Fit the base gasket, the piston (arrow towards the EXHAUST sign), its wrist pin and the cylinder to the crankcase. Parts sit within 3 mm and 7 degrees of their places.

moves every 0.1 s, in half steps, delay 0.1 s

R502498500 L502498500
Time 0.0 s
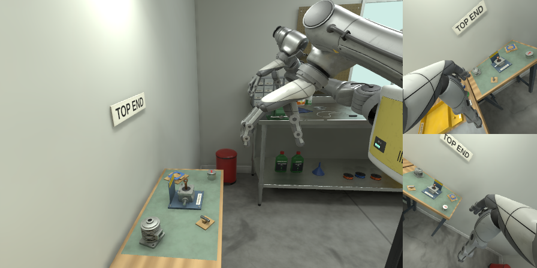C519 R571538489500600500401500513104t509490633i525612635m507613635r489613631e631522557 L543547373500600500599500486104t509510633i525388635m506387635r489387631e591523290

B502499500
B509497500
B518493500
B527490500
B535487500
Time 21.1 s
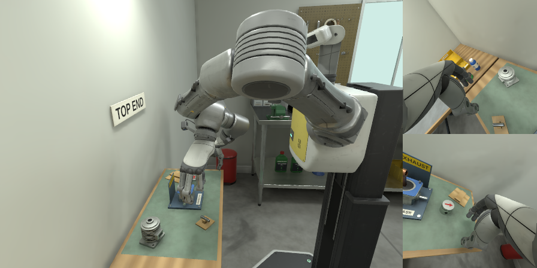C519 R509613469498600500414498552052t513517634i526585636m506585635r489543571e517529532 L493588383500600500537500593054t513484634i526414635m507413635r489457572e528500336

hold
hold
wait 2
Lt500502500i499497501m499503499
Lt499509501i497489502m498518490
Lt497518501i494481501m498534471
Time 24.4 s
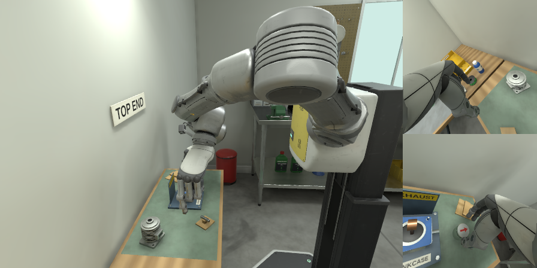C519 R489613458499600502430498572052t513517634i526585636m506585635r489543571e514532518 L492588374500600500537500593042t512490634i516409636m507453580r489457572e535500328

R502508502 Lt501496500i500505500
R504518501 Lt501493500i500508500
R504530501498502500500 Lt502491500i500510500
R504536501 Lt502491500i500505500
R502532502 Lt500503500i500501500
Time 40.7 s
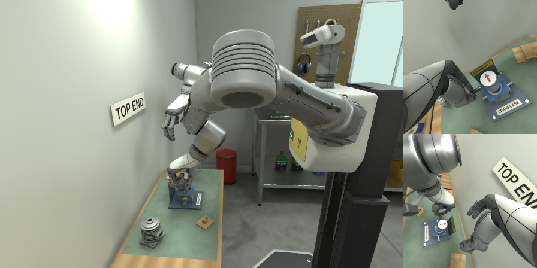C519 R480566446500600500427500432069t512508634i525593636m507594635r489543571e526514545 L482606416501600503600500492000t517460634i517438635m507452569r489455562e520505343

L505498515500498500500
L505498515
hold
hold
hold
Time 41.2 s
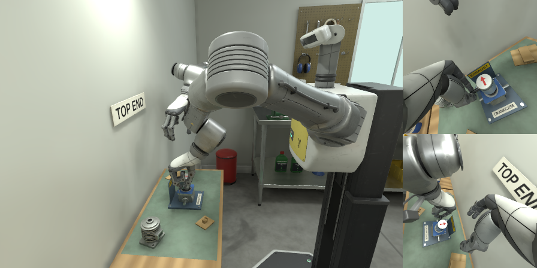C519 R480566446500600500427500432069t512508634i525593636m507594635r489543571e526514545 L482606419501600503600500493000t517461634i517438635m507452569r489455562e518505345

hold
L504498507
L503498514
L504498518
L504498518
hold
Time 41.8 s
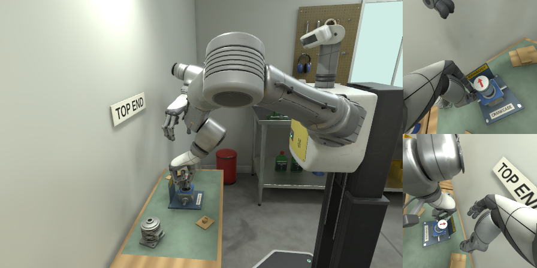C519 R480566446500600500427500432069t512508634i525593636m507594635r489543571e526514545 L482606421501600503600499493000t517461634i517438635m507452569r489455562e517505347

hold
hold
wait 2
Lt500497499i500502499
Lt500499500i500501500
Lt500501500i500499500
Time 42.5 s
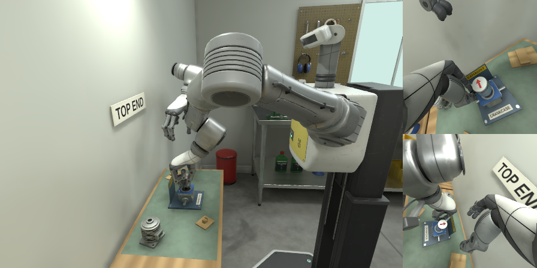C519 R480566446500600500427500432069t512508634i525593636m507594635r489543571e526514545 L482606422501600503600500493000t517461634i517438635m507452569r489455562e516505348

Lt500501500
Lt500501500i500499500
Lt500501500i500499500
Lt500503500i500497500
hold
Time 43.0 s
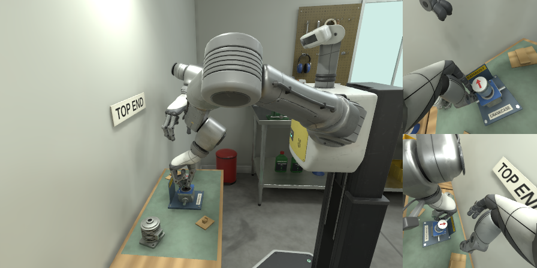C519 R480566446500600500427500432069t512508634i525593636m507594635r489543571e526514545 L482606422501600503600500493002t516462634i517437635m507452570r489455562e516505348

Li499498500m500502503r500501504
Lt500502500i499499500m500502505r500501506
L501498496t500501500i499499500m500500508r500501506
L501498485m500499506r500501505
L506498478504500501500
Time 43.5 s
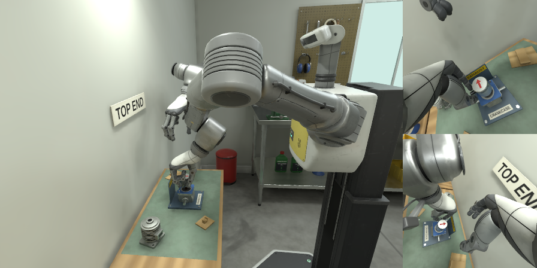C519 R480566446500600500427500432069t512508634i525593636m507594635r489543571e526514545 L482606422501600503600500493006t516466634i517434635m507454575r489456568e517505348

L511498477510500500500m500500502
L517498484514502499500m500500502r500500501e521508465
L521498491514500499500e516506472
L519498504510500500500
L512500516
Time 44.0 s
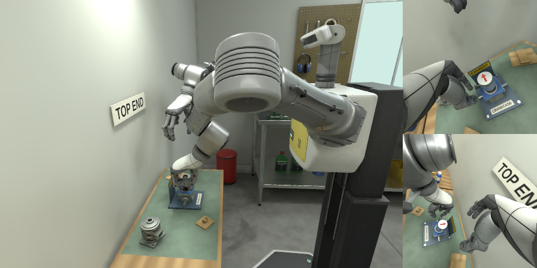C519 R480566445500600500427500432069t512508634i525593636m507594635r489543571e526514545 L485606417501599511600500492006t516466634i517433635m507453580r489457571e522506339

L507500521502500500500
L503498522
L504498518
L505498515
L504498511
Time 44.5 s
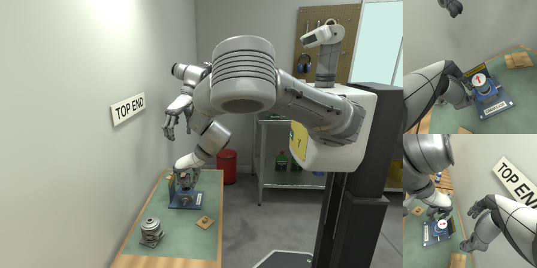C519 R480566446500600500427500432069t512508634i525593636m507594635r489543571e526514545 L486606422501599514600500493006t516466634i517433635m507453580r489457571e520507341

hold
hold
hold
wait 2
L502492491
L502484483
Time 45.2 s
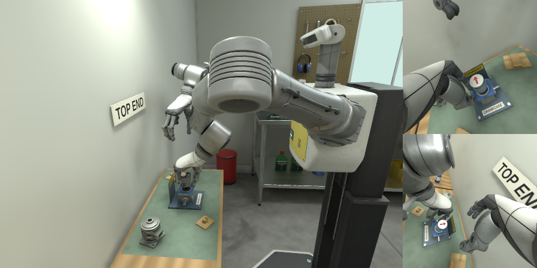C519 R480566445500600500427500432069t512508634i525593636m507594635r489543571e526514545 L486606423501599514600500493006t516466634i517433635m507453580r489457571e519507343

L503464477
R504498499 L508450472
R500504490 L522448452496500501500
R495514475 L538458428494500499500e574478435
R486528446 L549470405492500500500e593490419
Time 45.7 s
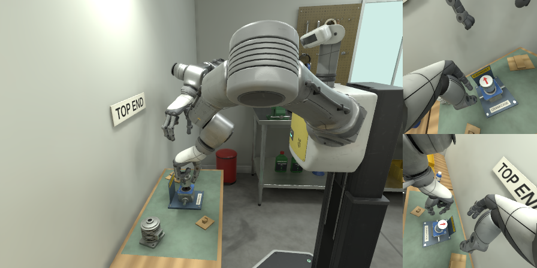C519 R479566445500600500427500432069t512508634i525593636m507594635r489543571e525514545 L488598416501599513600500493006t516466634i517433635m507453580r489457571e528502334

R478540419500498502500 L555478394492500500500e609506407
R472552398 L558482389492500500500e621524406
R470558388 L558482389492500500500e634538410
R467562386 L559484393490500500500
R467560386 L556484400490500500500
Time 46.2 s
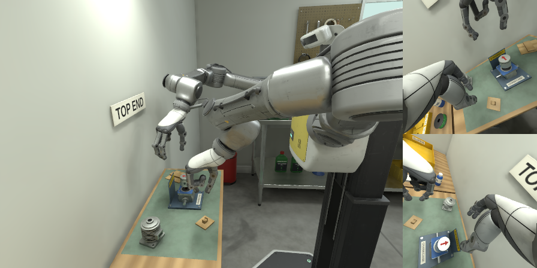C519 R473577424500600500427501431069t512508634i525593636m507594635r489543571e517520524 L501592389500600507600501493006t516466634i517433635m507453580r489457571e558505310

R468562388 L549486414491500498500
R467560386497498505500 L540488430493500497500
R468558390 L527492453
R471556402 L516494472
R477552421 L508496488498500500500
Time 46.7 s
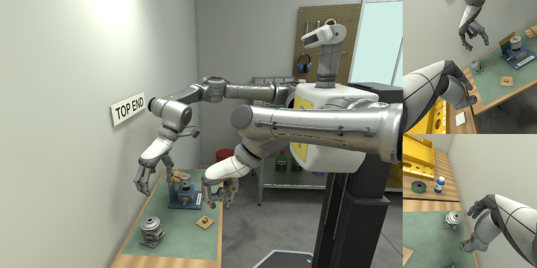C519 R464593395500600500428500431069t512508634i525593636m507594635r489543571e514533494 L511589369500600501600500493006t516466634i517433635m507453580r489457571e588520298

R486544446 L505496497498500500500
R494534473
R498526492e506516478
R500514502e504506491 Le496502501
hold
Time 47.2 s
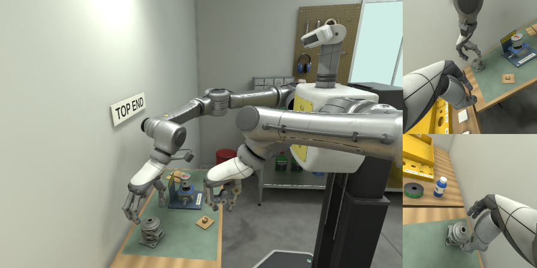C519 R460604382499600500428499431069t512508634i525593636m507594635r489543571e517542478 L512588367500600500600500493006t516466634i517433635m507453580r489457571e591522298

L502500502
hold
hold
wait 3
R505498503
hold
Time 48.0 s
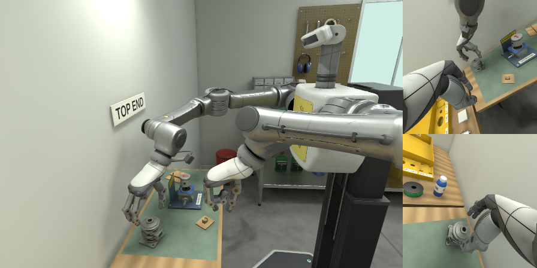C519 R460604382499600499428498431069t512508634i525593636m507594635r489543571e517542478 L512589367500600500600500493006t516466634i517433635m507453580r489457571e591522298

hold
hold
R502492502500506500500 L501498494
R502486502500514500500 L500498482
R502478502500526500500 L501496465
R504476501500532500500 L500496455
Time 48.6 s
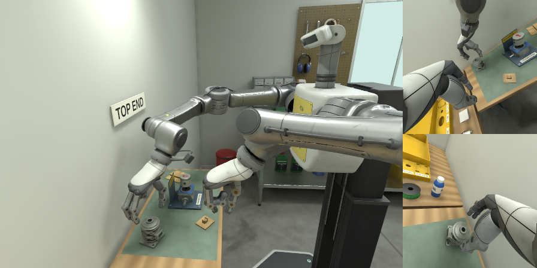C519 R460603382499600499424499436069t512508634i525593636m507594635r489543571e517540477 L512589364500600500600500492006t516466634i517433635m507453580r489457571e593523297

R504486501498528500500 L499498459
R503504503500520502500 L499498476e518516498
R501516504500512500500 L500498492
R503518503 L500498500
R503512503500500500500
